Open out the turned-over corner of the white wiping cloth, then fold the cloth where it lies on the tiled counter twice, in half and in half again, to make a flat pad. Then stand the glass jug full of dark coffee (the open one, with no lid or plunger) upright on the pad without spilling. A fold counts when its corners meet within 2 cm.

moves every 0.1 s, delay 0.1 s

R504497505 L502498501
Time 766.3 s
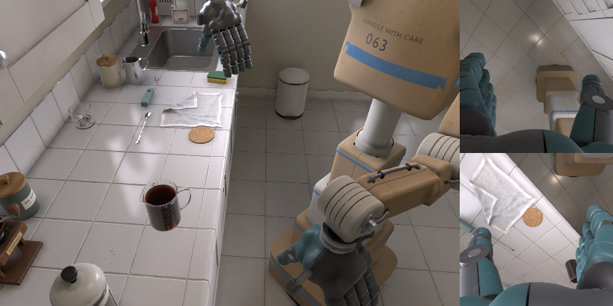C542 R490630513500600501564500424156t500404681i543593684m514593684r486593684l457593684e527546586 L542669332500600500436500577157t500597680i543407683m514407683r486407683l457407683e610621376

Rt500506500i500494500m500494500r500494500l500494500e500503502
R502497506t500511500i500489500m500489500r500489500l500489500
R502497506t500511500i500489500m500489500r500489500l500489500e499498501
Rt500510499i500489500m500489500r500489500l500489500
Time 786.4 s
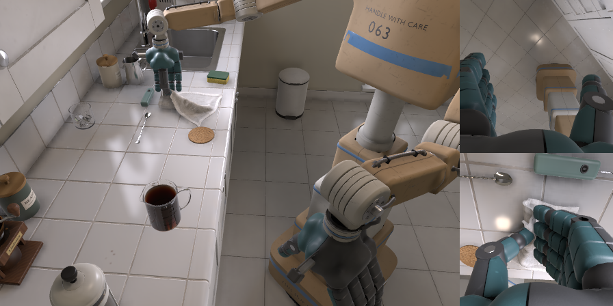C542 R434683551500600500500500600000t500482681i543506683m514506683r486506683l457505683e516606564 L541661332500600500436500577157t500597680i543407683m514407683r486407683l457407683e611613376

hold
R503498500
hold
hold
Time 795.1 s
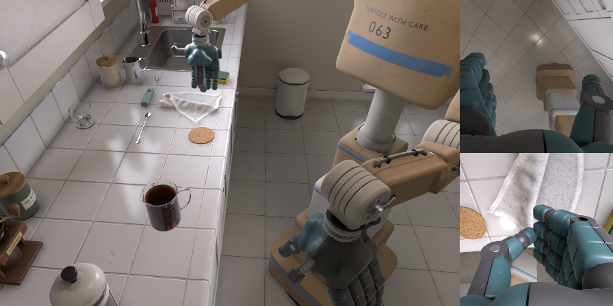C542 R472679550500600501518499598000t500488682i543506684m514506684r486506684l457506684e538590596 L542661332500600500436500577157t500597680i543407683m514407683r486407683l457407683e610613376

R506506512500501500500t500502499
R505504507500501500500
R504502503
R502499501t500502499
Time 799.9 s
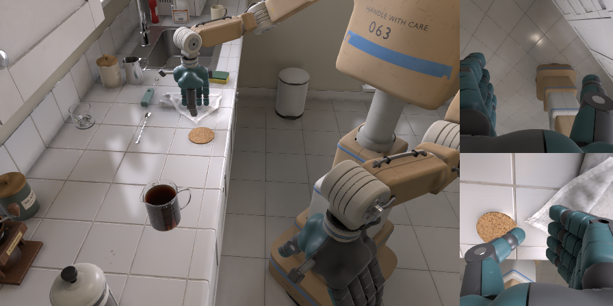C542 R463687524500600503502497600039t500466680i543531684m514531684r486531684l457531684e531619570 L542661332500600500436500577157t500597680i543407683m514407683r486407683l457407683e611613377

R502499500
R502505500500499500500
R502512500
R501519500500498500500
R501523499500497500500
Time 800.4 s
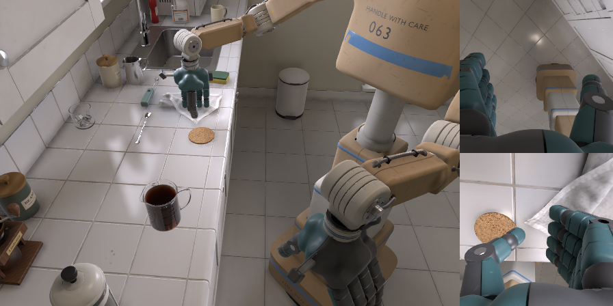C542 R463690524501600503501497600039t500466680i543531684m514531684r486531684l457531684e532621569 L542661332500600500436500577157t500597680i543407683m514407683r486407683l457407683e610613376

R501519500
R502513500
R502508500
R502504500
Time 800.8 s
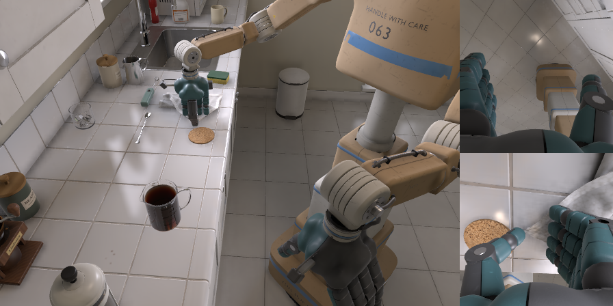C542 R463699524501600503498497600039t500466680i543531684m514531684r486531684l457531684e534625565 L541661332500600500436500577157t500597680i543407683m514407683r486407683l457407683e611613376

R502503501
hold
Rt500498500
Rt500498501
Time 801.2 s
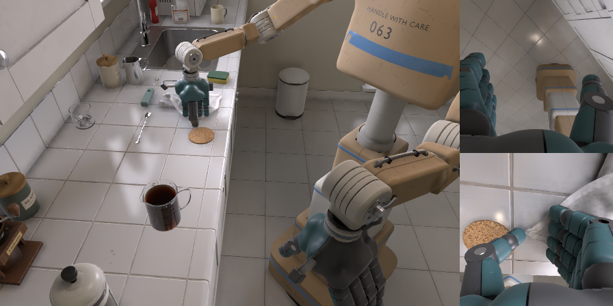C542 R463700523500600503498497600038t500467680i543531683m514531683r486531683l457531683e534626565 L542661332500600500436500577157t500597680i543407683m514407683r486407683l457407683e610613377

Rt500501501i500497500m500497500r500497500l500497500
R502501502t500504501i500495500m500495500r500495500l500495500
R502501504
R502501505t500505500i500495500m500495500r500495500l500495500
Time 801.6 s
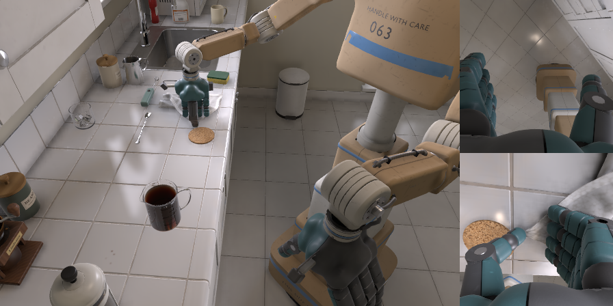C542 R463699523500600503498497600034t500468680i543528683m514528683r486528683l457528683e534626565 L542661332500600500436500577157t500597680i543407683m514407683r486407683l457407683e610613377

R502501506t500505500i500495500m500495500r500495500l500495500
R502501505t500505500i500495500m500495500r500495500l500495500
R503501505t500505500i500496500m500496500r500496500l500496500
R503501505t500505500i500496500m500496500r500496500l500496500
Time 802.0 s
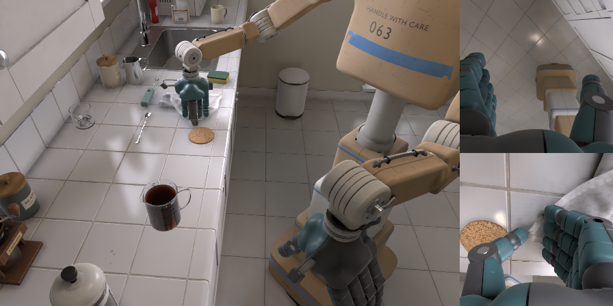C542 R463699525500600503498497600024t500472680i543522683m514522683r486522683l457522683e534625566 L542661332500600500436500577157t500597680i543407683m514407683r486407683l457407683e610613377

R503501505t500505500i500496500m500496500r500496500l500496500
R503501505t500505500i500496500m500496500r500496500l500496500
R502501505t500505500i500496500m500496500r500496500l500496500
R502500505t500505500i500496500m500496500r500496500l500496500
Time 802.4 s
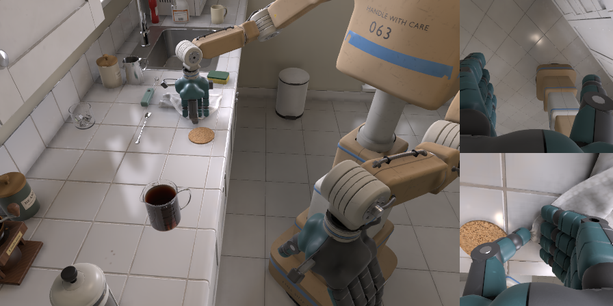C542 R463700526500600503498497600014t500477680i543517683m514517683r486517683l457517683e534625567 L542661332500600500436500577157t500597680i543407683m514407683r486407683l457407683e610613377

R503500505t500505500i500496500m500496500r500496500l500496500
Rt500505500i500497501m500497501r500497501l500497501
R503500503t500505500i500497501m500497501r500497501l500497501
Rt500505500i500496500m500496500r500496500l500496500
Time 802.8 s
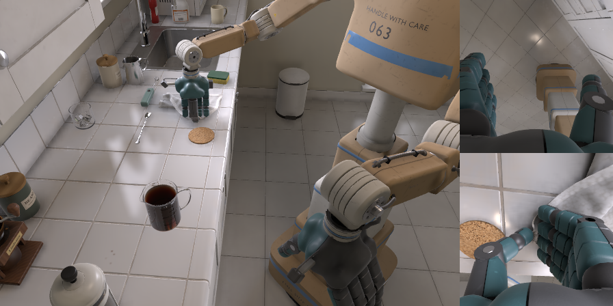C542 R463700527500600503498497600006t500481680i543513683m514513683r486513683l457513683e534624568 L542661332500600500436500577157t500597680i543407683m514407683r486407683l457407683e610613377

R503499502t500505500i500496500m500496500r500496500l500496500
R504496503500501500500t500505500i500495500m500495500r500495500l500495500
R504491506t500505500
R505483510500502500500t500501500i500495500m500495500r500495500l500495500
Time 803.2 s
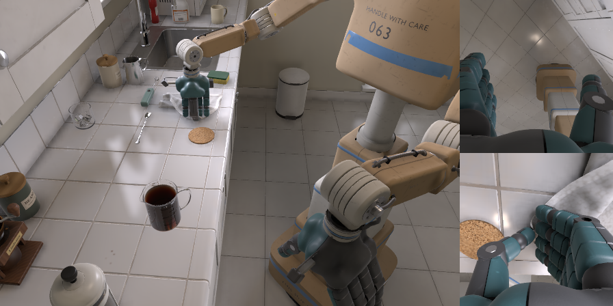C542 R463699528500600504499496600000t500484681i543509684m514509684r486509684l457509684e535624569 L541661332500600500436500577157t500597680i543407683m514407683r486407683l457407683e610613377

R506477513499503500500t500506498i500498499m500498499r500498499l500498499
R508473515499503500500t500516493i500493497m500493497r500493497l500493497
R508471517499503500500t500525488i500490495m500490495r500490495l500490495
R508471518499504500500t500527486i500489495m500488495r500488495l500489495
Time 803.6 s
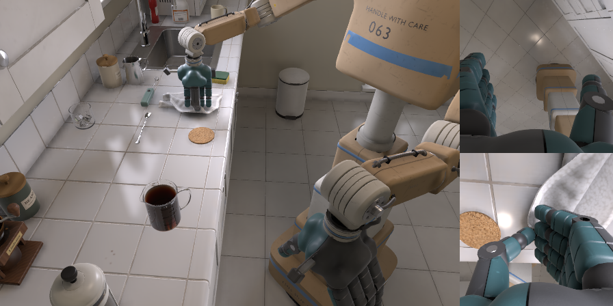C542 R466689534500600503503497600000t500484681i543508684m514508684r486508684l457507684e535616578 L542661332500600500436500577157t500597680i543407683m514407683r486407683l457407683e611613376

R508472520499505500500i500489495m500489495r500489495l500489495
R509477521499505499500
R510484523499505499500
R511493525499506500500
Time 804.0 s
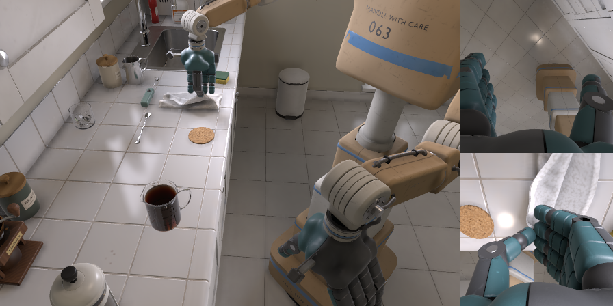C542 R469679543500600501510499599000t500485681i543507684m514507684r486507684l457507684e535600590 L542661332500600500436500577157t500597680i543407683m514407683r486407683l457407683e610613376

R512501526499506500500
R511506522499504500500
R509507518500503500500
R506507512500503500500
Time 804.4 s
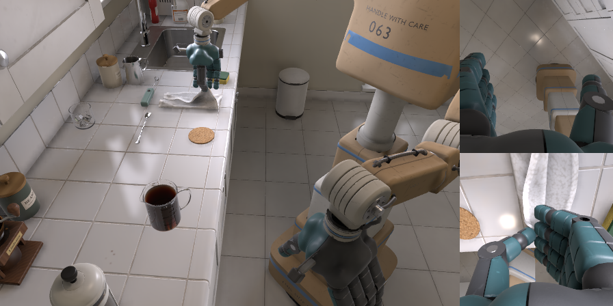C542 R473681553500600500517500598000t500485681i543507684m514507684r486507684l457507684e539589597 L542661332500600500436500577157t500597680i543407683m514407683r486407683l457407683e610613376

R504504507
R503501503
R502499501
hold
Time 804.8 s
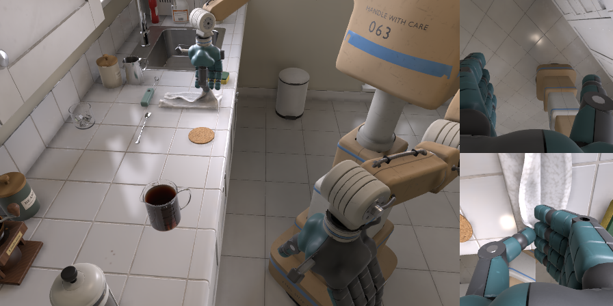C542 R474684556501600500519500598000t500485681i543507684m514507684r486507684l457507684e541589598 L541661332500600500436500577157t500597680i543407683m514407683r486407683l457407683e610613376

hold
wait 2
R503499502
R504502504500501501500
R506505507
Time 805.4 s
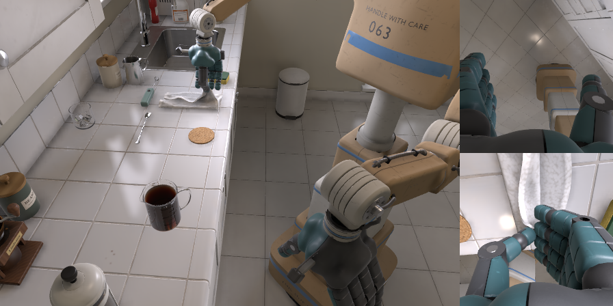C542 R474684556500600500520500598000t500485681i543507684m514507684r486507684l457507684e541589598 L542661332500600500436500577157t500597680i543407683m514407683r486407683l457407683e610613376

R507508509500502500500
R508510511500503500500
R508511512
R508510512500502500500
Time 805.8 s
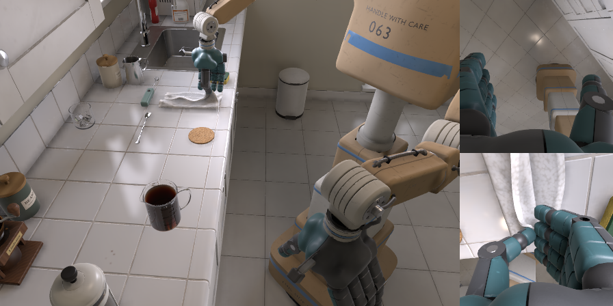C542 R477689560500600500523500597000t500485681i543507684m514507684r486507684l457507684e543590600 L542661332500600500436500577157t500597680i543407683m514407683r486407683l457407683e610613376

R507509510500502500500
R506506507
R504503504500501500500t500525487
R503500503t500515492i500497497m500497497r500497497l500497497
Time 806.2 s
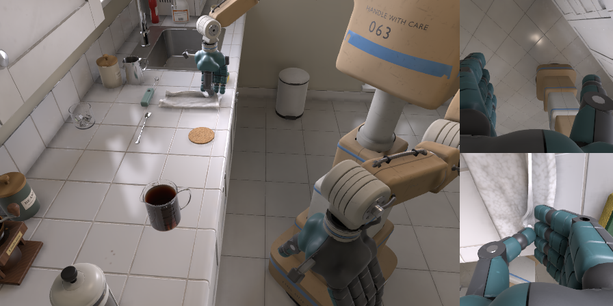C542 R479693564500600499525500597000t500485680i543507684m514507684r486507684l457507684e546592600 L542661332500600500436500577157t500597680i543407683m514407683r486407683l457407683e610613376

R502498503t500497497i500511499m500511499r500511499l500511499
R502497503t500484500i500521500m500521500r500513499l500521500
R502497503t500480501m500520501r500520501
R503495503t500482502i500513501m500515501r500515501l500513501
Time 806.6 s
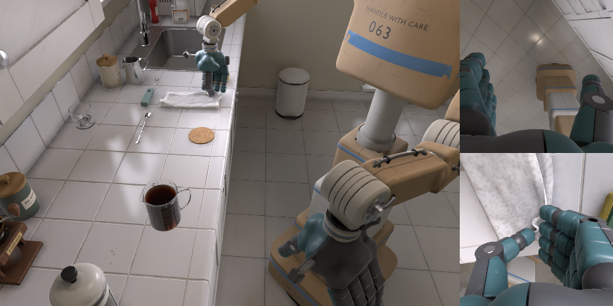C542 R479694565501600500525500597013t500480679i543519683m514519683r486519683l457519683e546592601 L542661332500600500436500577157t500597680i543407683m514407683r486407683l457407683e610613376

R503492504t500490500m500507500r500507500
R503487506t500496500
R504484507500498501500
R504484507501493501500
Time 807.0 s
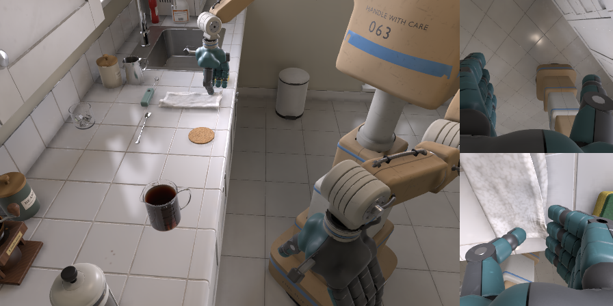C542 R480690567500600500525500597035t500468680i543529684m514529684r486529684l457529684e546587602 L542661332500600500436500577157t500597680i543407683m514407683r486407683l457407683e610613376

R504486505501487500500
R504490501501478500500
R503494496501470500500
R503496493501465500500
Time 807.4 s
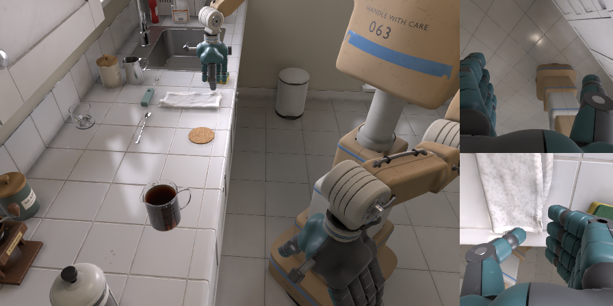C542 R481686568499600501499499600035t500468680i543529684m514529684r486529684l457529684e544578603 L542661332500600500436500577157t500597680i543407683m514407683r486407683l457407683e610613376

R503498492501463500500
R503499492501464500500
R503498492501465500500
R504498492501465501500
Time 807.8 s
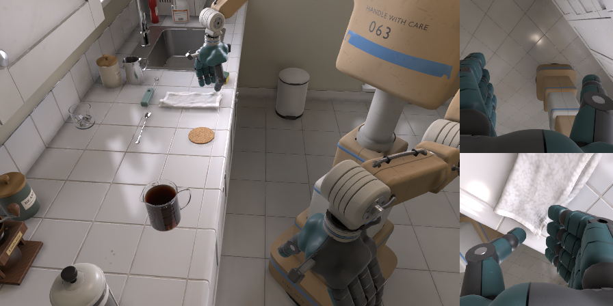C542 R481686565498600503446497584035t500468680i543529684m514529684r486529684l457529684e544579603 L542661332500600500436500577157t500597680i543407683m514407683r486407683l457407683e610613376

R504499492501465501500
R503499492500464501500
R503498493500463501500
R503498494501467501500
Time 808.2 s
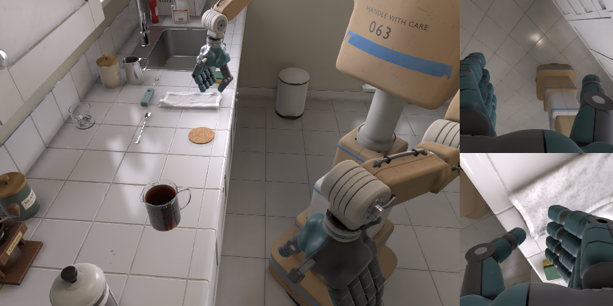C542 R482686561495600502410495543035t500468680i543529684m514529684r486529684l457529684e545581603 L542661332500600500436500577157t500597680i543407683m514407683r486407683l457407683e610613376

R503498494500472501500
R502498496500480501500
R502498498500489501500
R502498499500495500500
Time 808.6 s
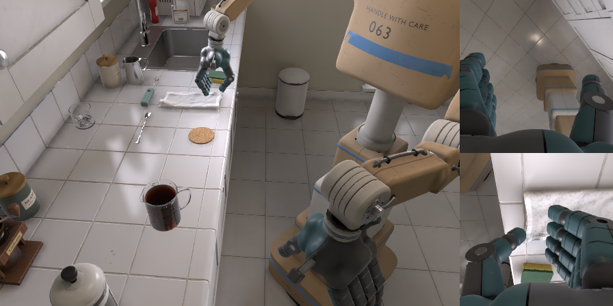C542 R482687559493600500400493506035t500468680i543529684m514529684r486529684l457529684e545581603 L542661332500600500436500577157t500597680i543407683m514407683r486407683l457407683e610613376

hold
hold
R500504500
R498512499500501500500
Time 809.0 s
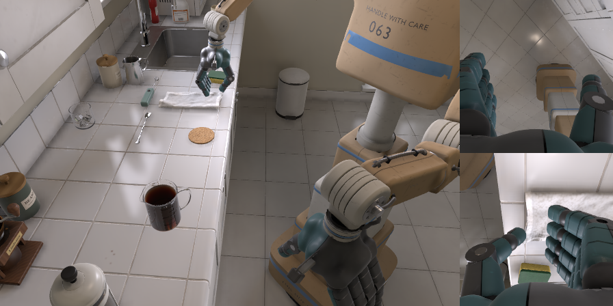C542 R482687559493600500400493504035t500468680i543529684m514529684r486529684l457529684e546581603 L542661332500600500436500577157t500597680i543407683m514407683r486407683l457407683e610613376

R497519498
R497522498500501501500
R499520498500501501500
R501513499
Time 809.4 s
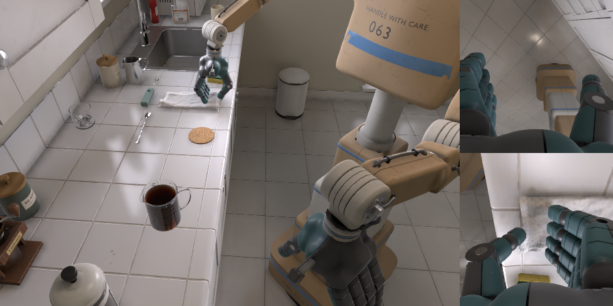C542 R480696558493600500400493505035t500468680i543529684m514529684r486529684l457529684e549596601 L541661332500600500436500577157t500597680i543407683m514407683r486407683l457407683e610613376

R502508500
R502504500
hold
Ri500501500l500501500
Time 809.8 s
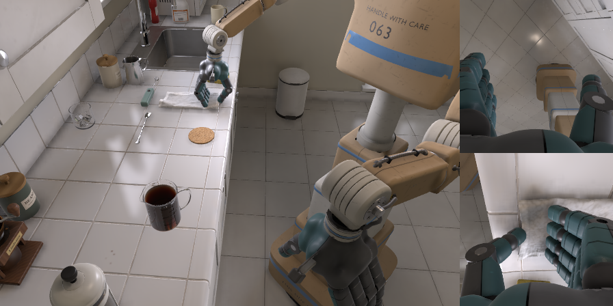C542 R480699558493600500400493505035t500468680i543529683m514529683r486529683l457529683e550602599 L542661332500600500436500577157t500597680i543407683m514407683r486407683l457407683e610613376

hold
hold
R500500501t500502500i500498500m500498500r500498500l500498500
R499499501t500504500i500496500m500496500r500496500l500496500
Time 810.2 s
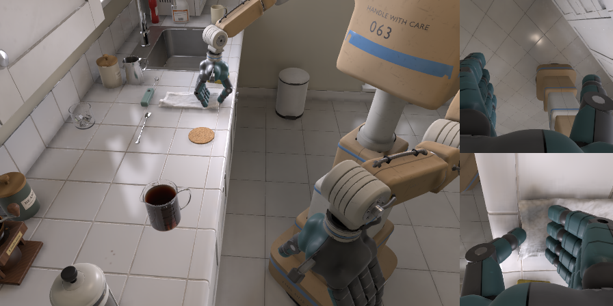C542 R480699558493600500400493505035t500468680i543529683m514529683r486529683l457529683e550602599 L542661332500600500436500577157t500597680i543407683m514407683r486407683l457407683e610613376

R499499501500500501500i500496500r500496500l500496500
R499499500t500504500i500496500m500496500r500496500l500496500
R500499500500500501500t500504501i500496501m500496501r500496501l500496501
R500499501500500502500
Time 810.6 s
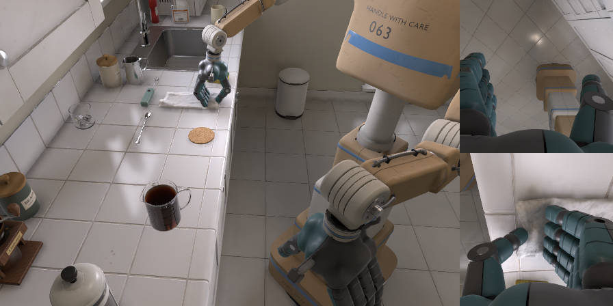C542 R478699558491600500401491505025t500472680i543523683m514523683r486523683l457523683e550602598 L541661332500600500436500577157t500597680i543407683m514407683r486407683l457407683e610613376

R499499501t500504500i500496500m500496500r500496500l500496500
R499499501t500505500i500495500m500495500r500495500l500495500
R499500501500500501500t500505500i500495500m500495500r500495500l500495500
R499500501t500505500i500495500m500495500r500495500l500495500
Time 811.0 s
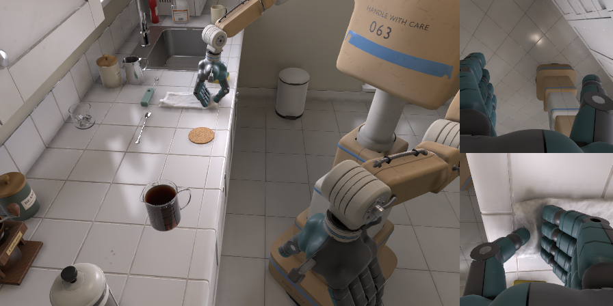C542 R477699558490599500401490505017t500476680i543519683m514519683r486519683l457519683e550602598 L542661332500600500436500577157t500597680i543407683m514407683r486407683l457407683e610613376

R500499501500501501500t500505500i500495500m500495500r500495500l500495500
R500499501500501501500t500505500i500495500m500495500r500495500l500495500
R500499501500500501500t500505500i500495500m500495500r500495500l500495500
R501500501500500501500t500505500i500495500m500495500r500495500l500495500
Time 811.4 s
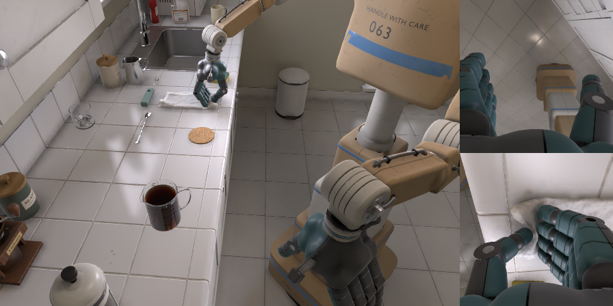C542 R476699558488599500401488506008t500480680i543514683m514514683r486514684l457514683e550602599 L542661332500600500436500577157t500597680i543407683m514407683r486407683l457407683e610613376

Rt500505500i500495500m500495500r500495500l500495500
R502499501t500501500i500495500m500495500r500495500l500495500
R499496501i500494499m500497499r500499499l500494499
R496492501t500501499i500493499m500499499r500500499l500493499
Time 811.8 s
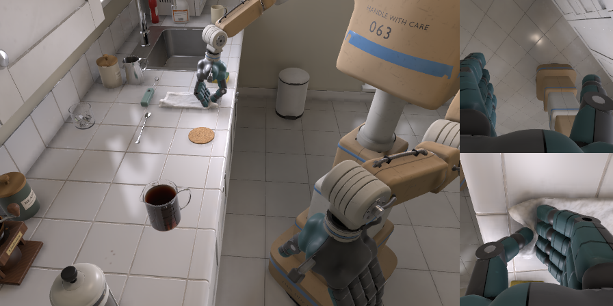C542 R475699558487599500401487505004t500481681i543511684m514511684r486511684l457511684e550602599 L542661332500600500436500577157t500597680i543407683m514407683r486407683l457407683e610613376

R492485501500500498500t500504498i500498499m500498499r500498499l500498499
R487478501500500497500t500513495i500495498m500495498r500495498l500495498
R484473500500500497500t500521491i500491496m500491496r500491496l500491496
R483473501500500497500t500527487i500488495m500488495r500488495l500488495
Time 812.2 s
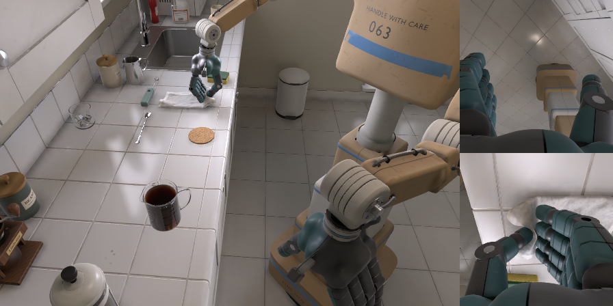C542 R470692558490600500401490505003t500481681i543509684m514509684r486509684l457509684e545598598 L541661332500600500436500577157t500597680i543407683m514407683r486407683l457407683e610613376

R480474501500500497500
R477478501500500496500
R474486502500500496500
R474495501500500496500
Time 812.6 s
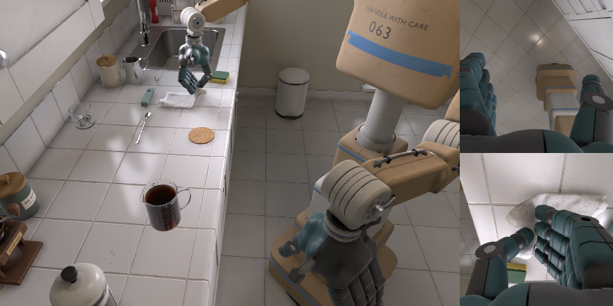C542 R460683559496600500400496505000t500482680i543508683m514508683r486508683l457508683e537594594 L542661332500600500436500577157t500597680i543407683m514407683r486407683l457407683e610613376

R478501501
R483504500500500499500
R490505501
R495504500
